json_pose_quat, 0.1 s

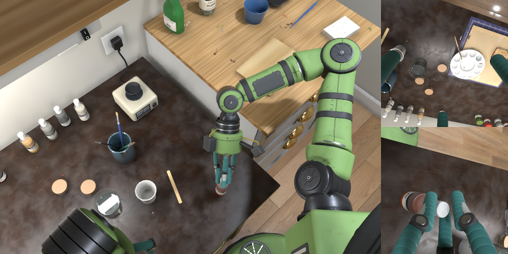R 281 -266 884, 0 71 -71, 1 71 71, 20. L 477 -5 1154, 0 0 -100, 0 100 0, 102. Camera 348 53 1775, 3 -48 -88, -100 -5 -1
{"right": {"position": [0.281, -0.266, 0.884], "rotation": [0.001, 0.005, 0.924, 0.382], "gripper": 0.020}, "left": {"position": [0.477, -0.005, 1.154], "rotation": [0.000, 0.001, -1.000, 0.000], "gripper": 0.102}}

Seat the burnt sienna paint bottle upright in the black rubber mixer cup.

{"right": {"position": [0.293, -0.279, 0.940], "rotation": [0.019, 0.049, 0.923, 0.381], "gripper": 0.000}, "left": {"position": [0.477, -0.004, 1.154]}}
